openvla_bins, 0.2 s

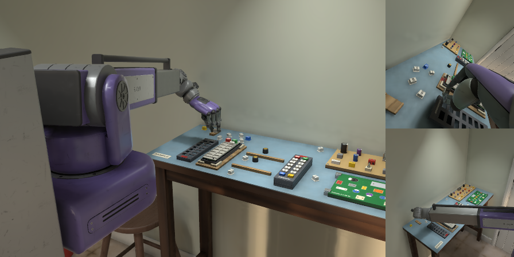R 83 0 1469, 22 92 33, 82 1 -57, 0, tips 15 36 122, 16 62 122, 7 32 73, -8 28 67, -16 30 58. Base. Camera 559, -3 -94 -34

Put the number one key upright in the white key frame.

140 138 98 107 132 114 0 128 128 128 128 128 128 128 128 127 128 128 127 128 128 127 128 128 128
